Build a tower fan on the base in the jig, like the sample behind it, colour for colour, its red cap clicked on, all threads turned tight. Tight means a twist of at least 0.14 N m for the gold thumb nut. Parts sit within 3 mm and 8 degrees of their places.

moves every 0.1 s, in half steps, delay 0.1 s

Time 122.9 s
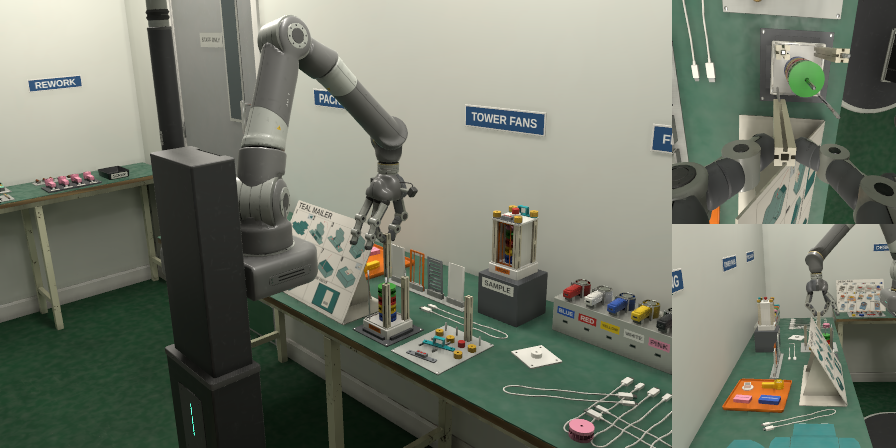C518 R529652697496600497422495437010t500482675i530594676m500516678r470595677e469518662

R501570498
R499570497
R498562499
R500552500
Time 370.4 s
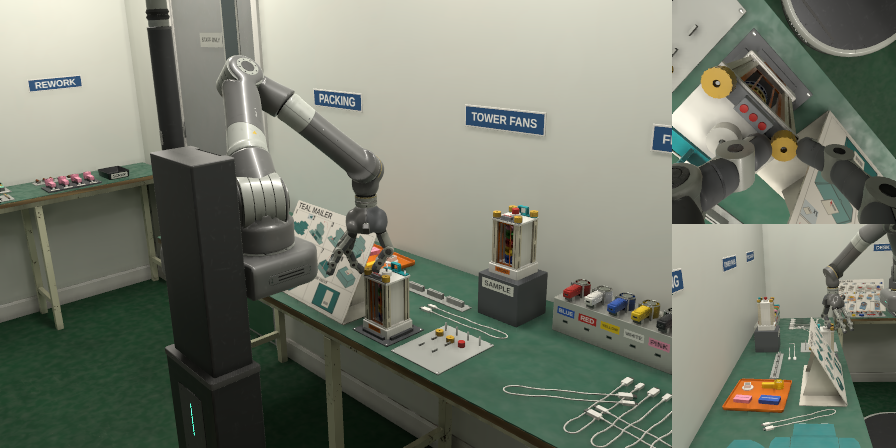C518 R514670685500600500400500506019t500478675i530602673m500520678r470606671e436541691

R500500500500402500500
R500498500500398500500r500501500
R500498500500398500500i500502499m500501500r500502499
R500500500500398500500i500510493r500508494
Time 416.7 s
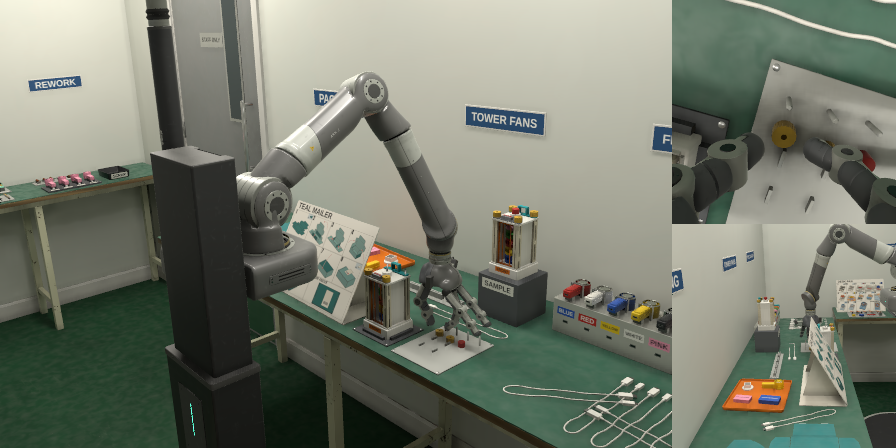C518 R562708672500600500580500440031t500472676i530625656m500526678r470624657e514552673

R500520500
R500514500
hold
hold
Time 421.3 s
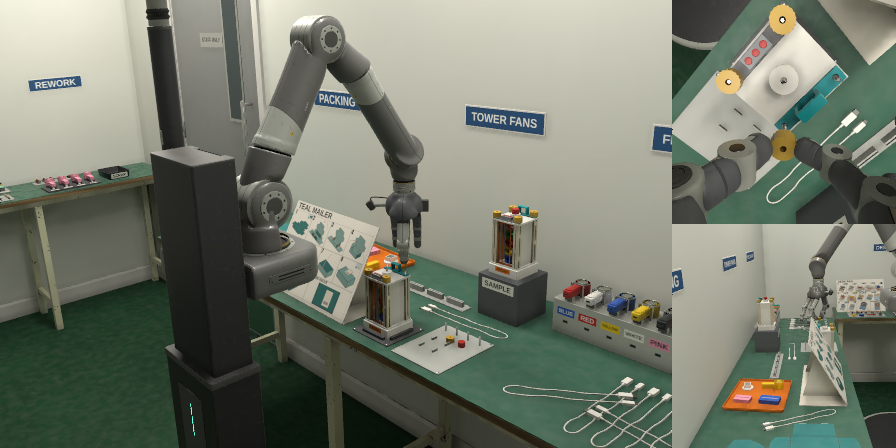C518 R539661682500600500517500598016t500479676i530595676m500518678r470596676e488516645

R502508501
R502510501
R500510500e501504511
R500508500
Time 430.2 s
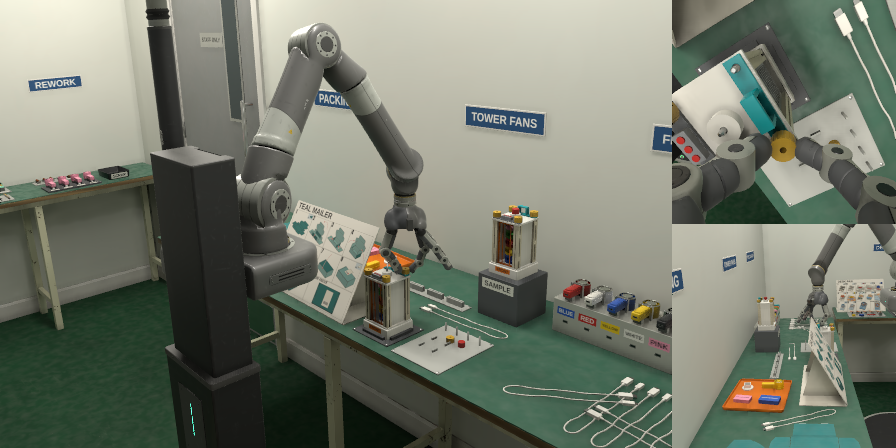C518 R540670683500600500600500503017t500478676i530610668m500518678r470610669e485522661

R500500500500502500500i500492505r500492504
Ri500493504r500493504
Rr500493503
hold
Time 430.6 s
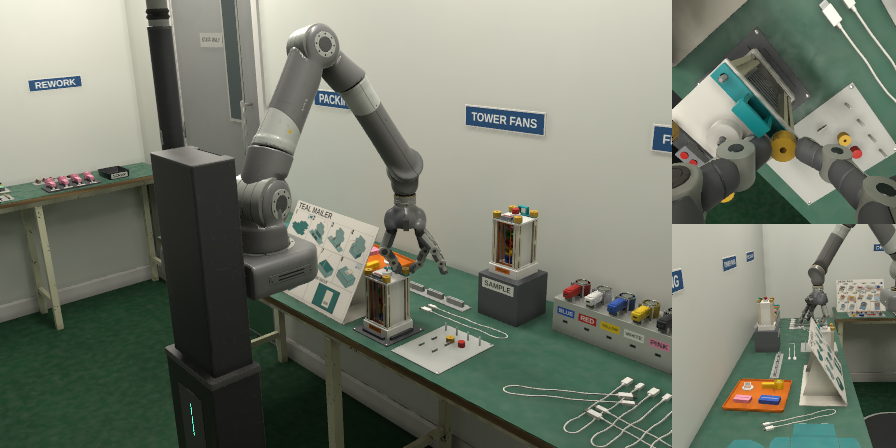C518 R540670683500600500600500495017t500478676i530600674m500518678r470600674e485522661

hold
Rt500507498i500499500m500489496
R498500499500492500500t500502499m500496499r500501500
R498500499500456500500t500499500i500501500m500501500
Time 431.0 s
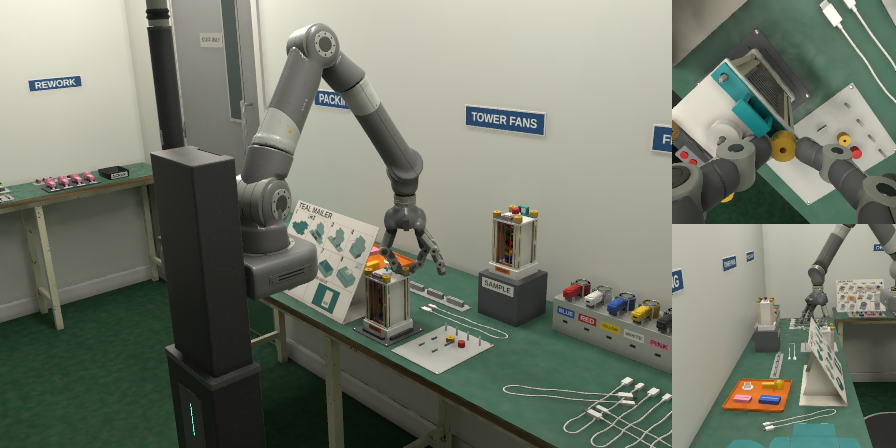C518 R540670683500600500600500495017t500478676i530598675m500518678r470595676e485522661

R498500499500420500500t500498500m500502500
R500500500500404500500t500497500m500502500
R500500500500400500500
R500500500500398500500t500499500
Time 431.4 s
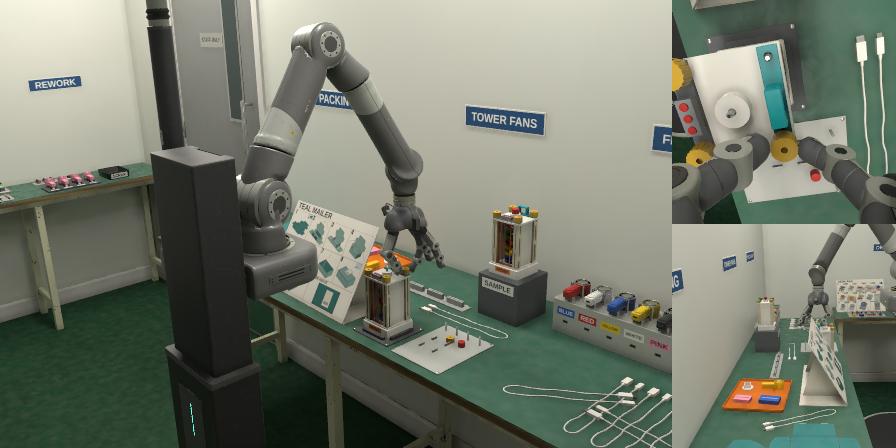C518 R540670683501600500584500554022t500476676i530599675m500521679r470596676e488521657

R500500500499400502500i500503498m500502500r500504498
R501498498499400502500i500512493r500516491
R500498500500406500500i500513492r500516490
R500500500500444500500i500513491m500500499r500516490
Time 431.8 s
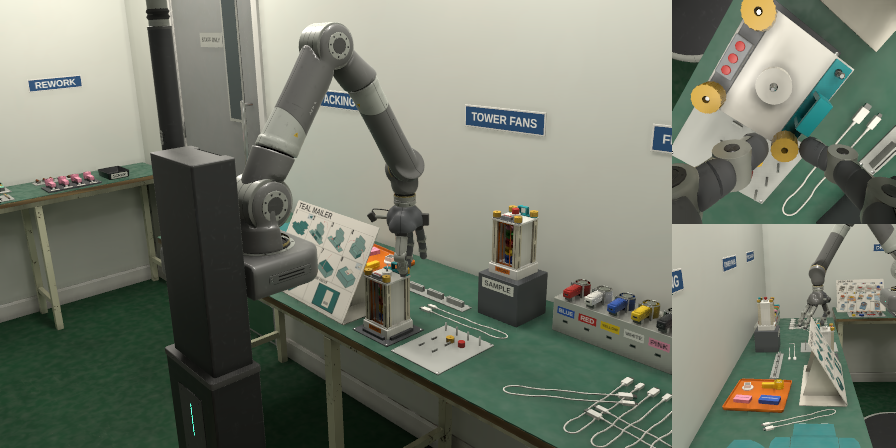C518 R540670682500600500523500597025t500475676i530606671m500523679r470605671e493520651

R500500500500482500500i500510493r500513491
Ri500511491r500510492
Ri500509493r500507494
Rt500504500i500507494m500496500r500505495
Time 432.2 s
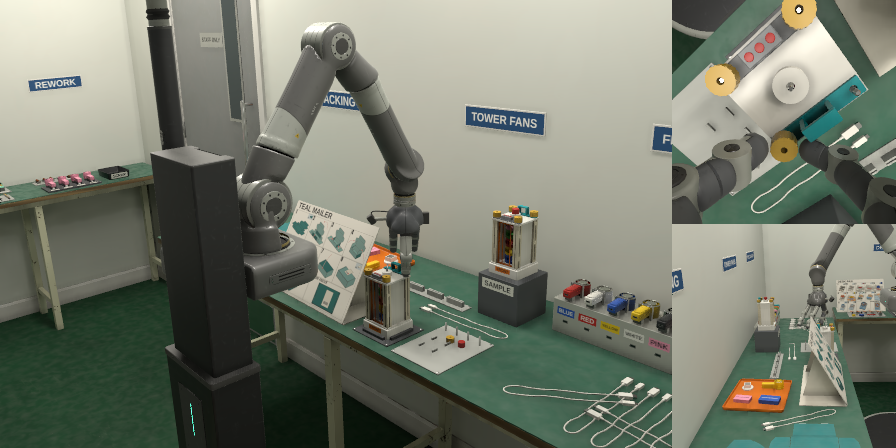C518 R540670683500600500506500600024t500475676i530620661m500523678r470620661e494520649

Rt500505500
R500500500500508500500m500496500
R500500500500544500500t500501499m500498499r500501500
R500500500500582500500t500504498i500497502m500492497r500499502
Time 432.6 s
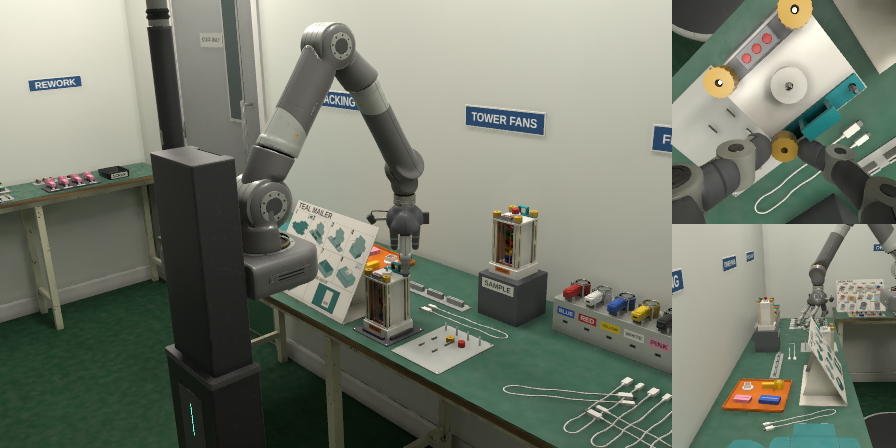C518 R540670683500600500513500599019t500478676i530625657m500521678r470624657e494520649

R500500500500598500500t500507497i500493506m500487495r500493506
R500500500500600500500t500508497i500493506m500486495
R500500500500600500500t500508497i500492506r500492506e477504530
R501500498500600500500i500492506r500492506
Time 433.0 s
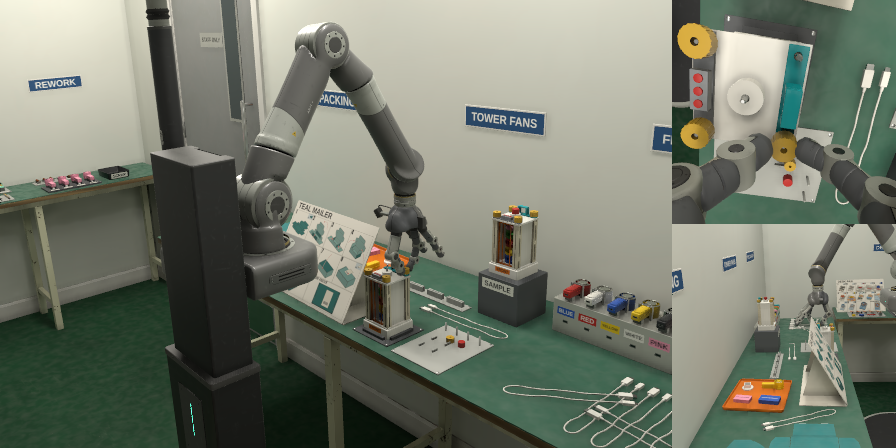C518 R540670683500600500577500564017t500479675i530619662m500519677r470618662e490521654

R498500499500600500500i500492506r500492506
R498500499500592500500i500492505r500492505
R500498500500556500500i500492505r500492505
R500498500500518500500i500492505r500492505
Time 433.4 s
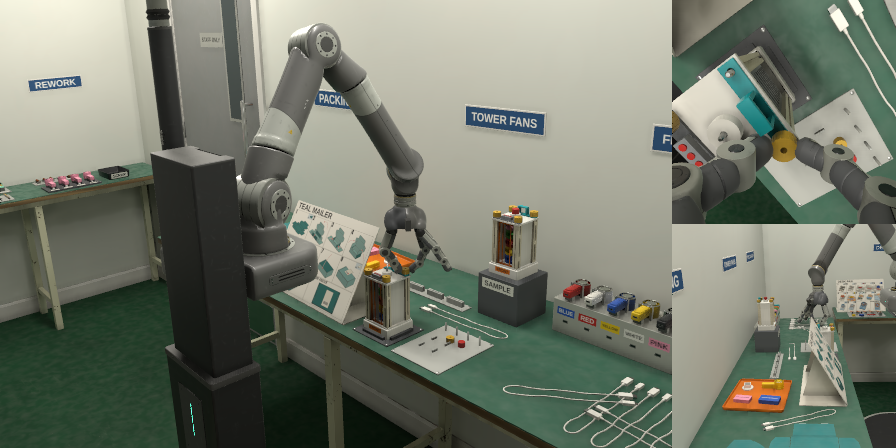C518 R540670682500600500600500503016t500479675i530610669m500519677r470610668e486522660

R500500500501502498500i500492504r500492505
Rr500492504
hold
Rt500506498i500498501m500490497
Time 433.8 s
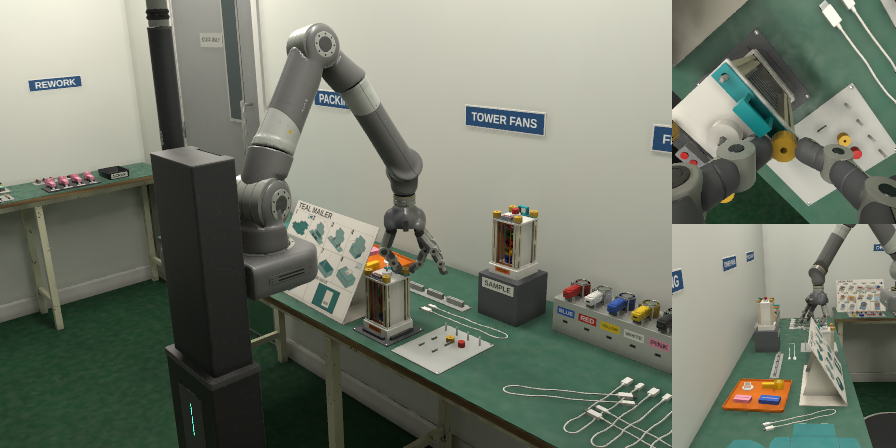C518 R540670683501600500600499495016t500479675i530600674m500518677r470601674e485522661

Rt500502499i500501500m500497499r500502499
R500500500500492500500t500499500i500502499m500501500r500504498
R500500500500456500500t500498500m500502500
R500500500499420502500
R501500498499404502500r500501500
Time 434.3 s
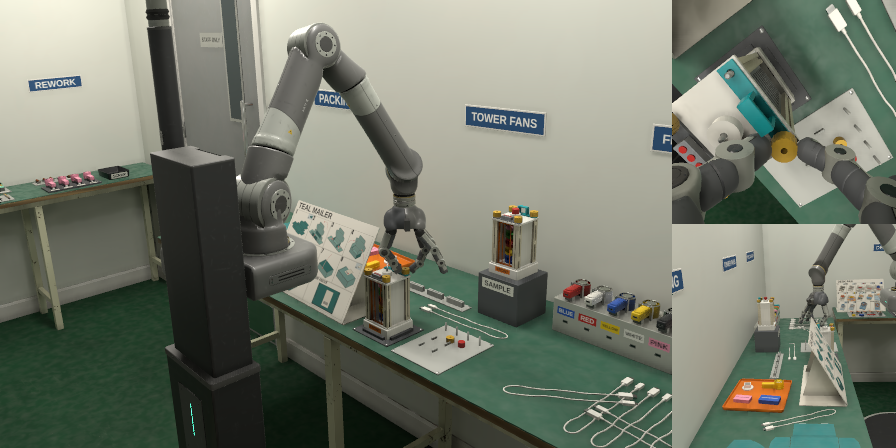C518 R540670683501600500600499510020t500478675i530600674m500521678r470601673e486521659

R501500498500400500500
R500500500500400500500
R500500500500400500500
R500500500500400500500
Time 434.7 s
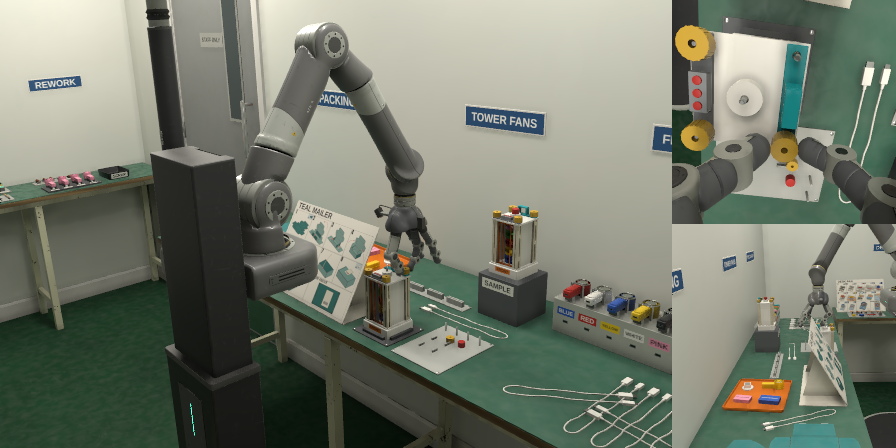C518 R540670682500600500565500576021t500477675i530601674m500521678r470602673e491521653

R501500498500406500500
R500500500500442500500
hold
hold
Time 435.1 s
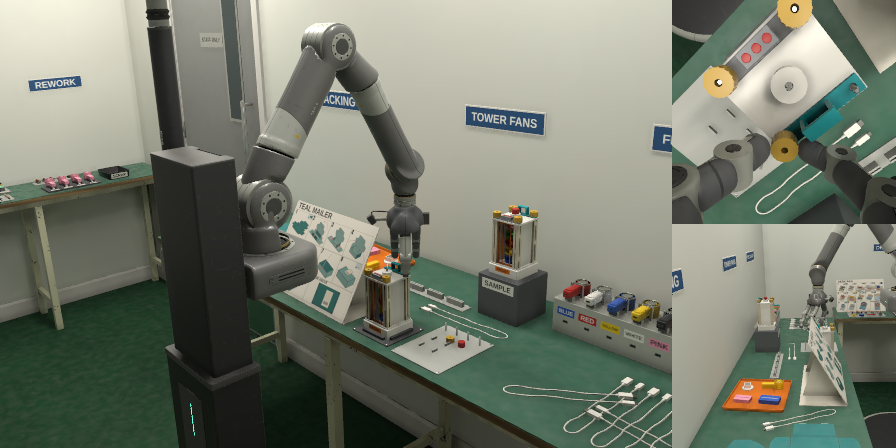C518 R540670682500600500507500600021t500477675i530601674m500521678r470602673e494520648

hold
hold
Rt500503501i500524483m500497501r500523483
R500498500500508500500m500496501
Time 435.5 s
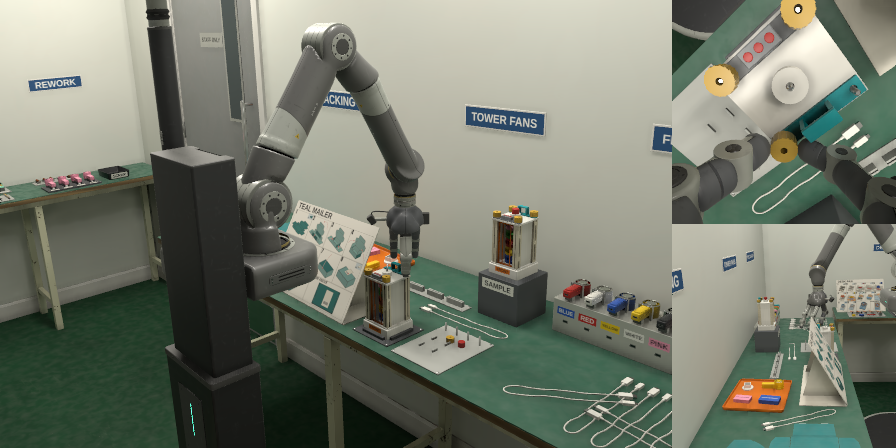C518 R540670683500600500507500600021t500477675i530601673m500521678r470602673e494520648

R500498500500544500500t500504500m500496500
R500500500500580500500t500502499i500506496m500495498r500506496e481500525
R500500500500596500500t500505497i500496503m500490495r500497503
R500500500500600500500t500508497i500493506m500486494r500493506
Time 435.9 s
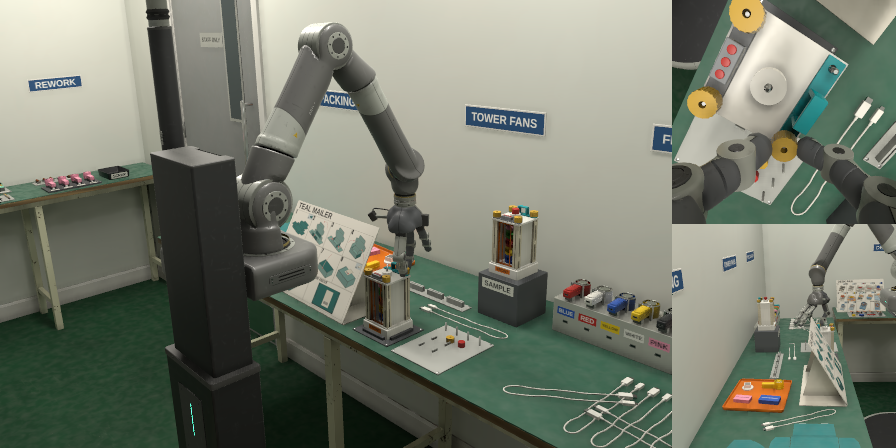C518 R540670683500600500538500592018t500478676i530624657m500520679r470624657e492520651

R501500498500600500500t500508497i500492506r500492506
R498500499500600500500t500509497i500492506m500486495r500492506
R498498499500600500500i500492506r500492506
R500498500500594500500i500492505r500492505
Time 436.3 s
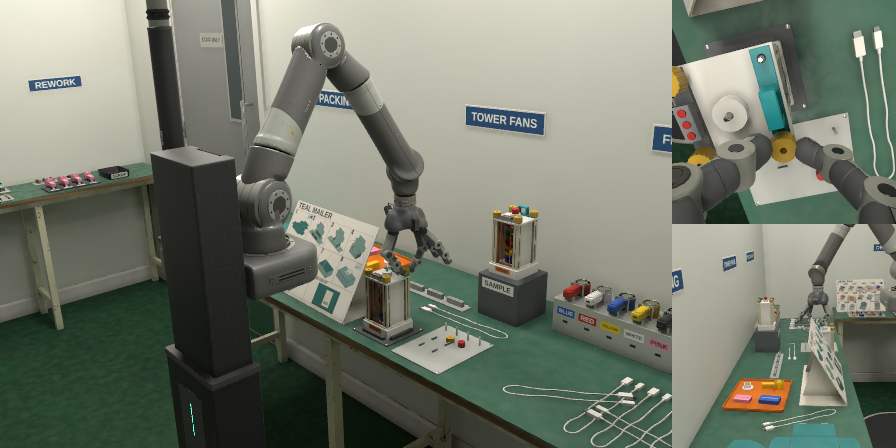C518 R540670683500600500592500539017t500479675i530615664m500518678r470616664e488521657

R500500500500558500500i500492505r500492505
Ri500492505r500492505
Ri500492505r500492505
Ri500492504r500492505
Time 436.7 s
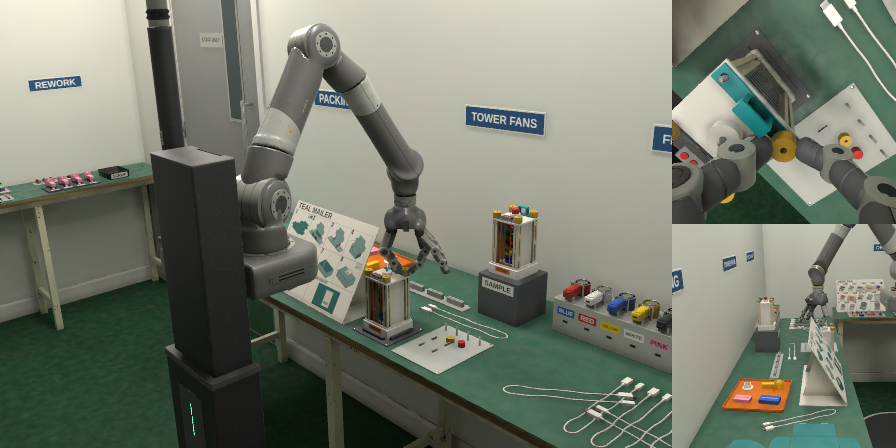C518 R540670683500600500600500494016t500479675i530605671m500518678r470605671e485522660

Rt500507498m500489496r500495503
Rt500502499i500502499m500496499r500501499
R500498500498492499500t500499500i500506497m500501500r500505497
R500500500498458499500t500498500m500502500
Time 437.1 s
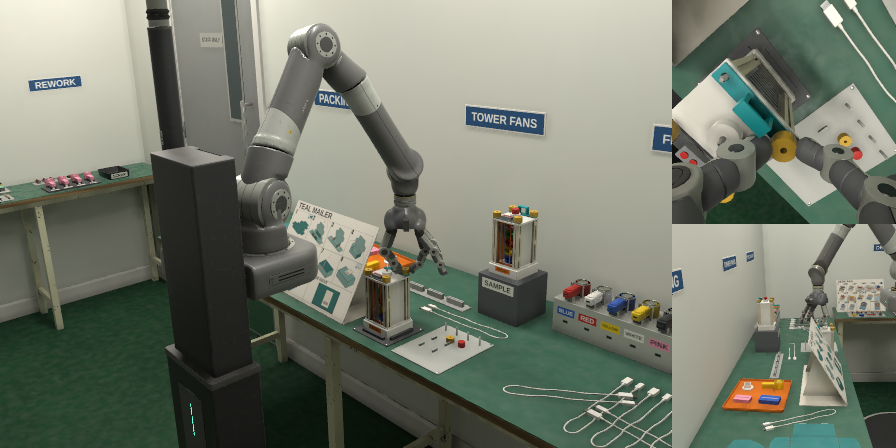C518 R540670683500600500600500495017t500479675i530599674m500519678r470599675e485522660

R500500500500420500500t500498500m500502500
R501500498502402501500
R501500498502400501500
R500500500500400500500i500505497m500501500r500505497
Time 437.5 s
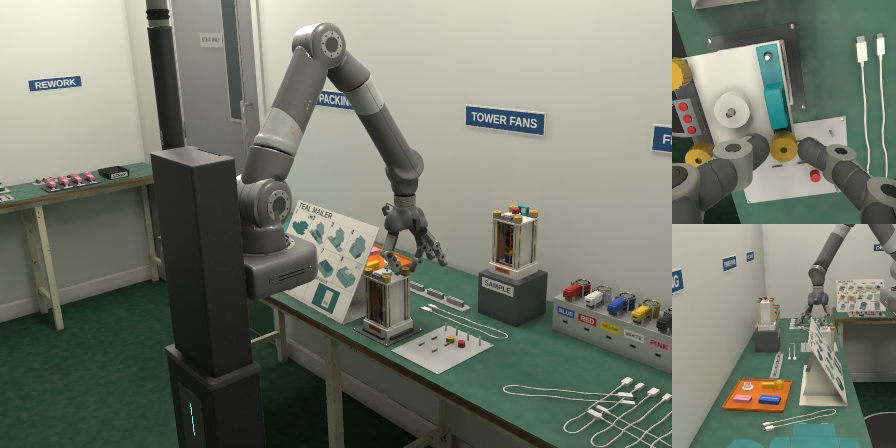C518 R540670682500600500584500554022t500476676i530604672m500521678r470604672e488521656

R500500500500400500500i500512492r500513492
R500498500500400500500i500513492m500501500r500513491
R500498500500406500500t500499500i500512492r500512491e515498482
R500500500500442500500i500508493r500505496
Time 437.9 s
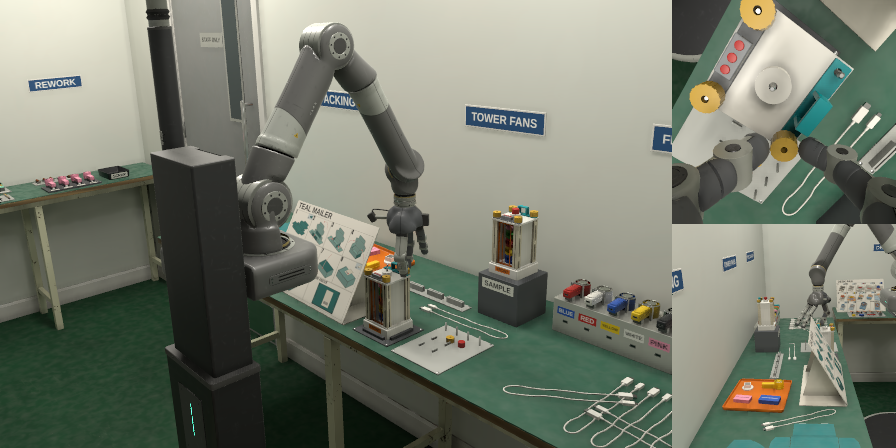C518 R540670683500600500523500597023t500476676i530617664m500522678r470616664e493520650

Ri500505495
Ri500504496r500505496
Ri500505496r500505496
Rt500504500i500506495m500495500r500504496
